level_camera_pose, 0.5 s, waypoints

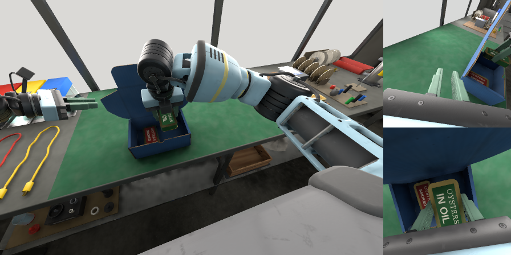R -91 318 338, -8 97 25, 95 0 30, 57. L -354 285 365, 67 43 61, 67 1 -74, 20. Base. Camera 1221, 0 75 66, 100 0 0
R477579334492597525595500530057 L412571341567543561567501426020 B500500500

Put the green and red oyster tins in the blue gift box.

R476591337492597525595500530046 L411572341
